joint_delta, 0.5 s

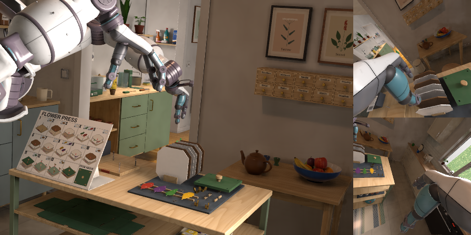R joints 96 105 -40 124 -79 88 -157, 393 -514 532, 1 -1 -100, 100 0 1, 119, tips 21 -14 152, 30 130 154, 6 130 155. L joints 134 23 -125 95 77 -86 121, 790 138 309, 8 8 -99, -59 -80 -11, 42, tips 22 -9 153, 22 -90 155, 8 -54 93. Torso joints 533. Base. Camera 69 -1783 687, 34 92 -18, 94 -33 8

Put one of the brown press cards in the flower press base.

R502499505499501504501500t500500500i500500500m500500500 L471509502478467509489473t500479500i502516500m500500500 T498 B500500500
